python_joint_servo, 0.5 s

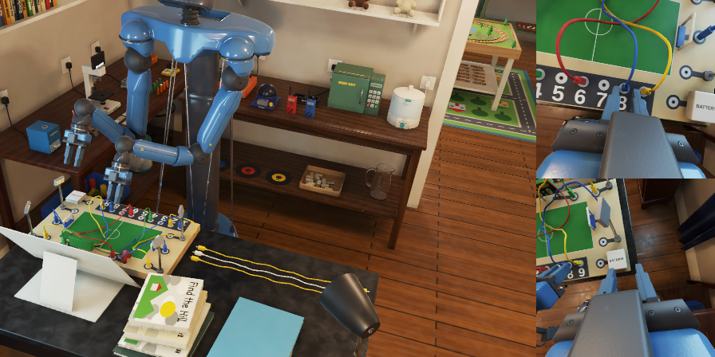R joints 25 1 140 14 -110 -17, 447 -331 173, 54 0 -84, 0 -100 0, 35. L joints -50 18 95 -24 -92 44, 492 -132 71, 53 0 -85, -1 -100 0, 22. Torso joints 597. Base. Camera 1937 830 1306, -81 -19 -55, -28 96 8
right.servo_j([0.434, 0.011, 2.444, 0.240, -1.915, -0.289])
right.gripper.move(0.035)
left.servo_j([-0.868, 0.321, 1.660, -0.414, -1.597, 0.770])
left.gripper.move(0.022)
torso.move(0.597)
base.move(0.000, 0.000, 0.000)

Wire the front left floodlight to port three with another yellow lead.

left.servo_j([-0.885, 0.295, 1.874, -0.428, -1.772, 0.706])
left.gripper.move(0.035)
